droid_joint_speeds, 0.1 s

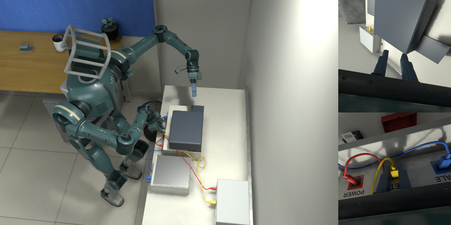R joints 83 -5 -110 102 50 -72 95, 362 127 48, 42 18 -89, -40 92 0, 16. L joints 104 76 -95 105 117 -60 50, 488 278 289, 38 -57 -73, -27 68 -68, 28. Torso joints 399. Base. Camera 1010 -808 1680, -33 52 -79, 87 49 -4

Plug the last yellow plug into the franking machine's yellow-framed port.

[-0.01, 0.01, -0.01, 0.11, -0.04, -0.07, 0.09, 1.00, 0.01, 0.01, 0.00, 0.02, -0.01, 0.00, 0.01, 0.75, 0.000, 0.000, 0.000, 0.00]
